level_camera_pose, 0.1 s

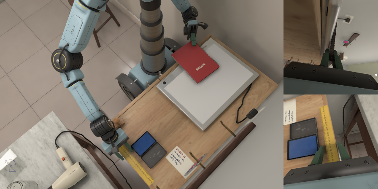R -152 1040 122, 39 82 -43, -74 -1 -68, 44. L 202 1026 685, 1 0 -100, -1 -100 0, 13. Camera 1055, -7 93 37, 100 8 0
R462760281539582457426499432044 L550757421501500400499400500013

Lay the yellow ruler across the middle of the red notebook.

R462761281538582458426499432044 L550756421501500400499400500000
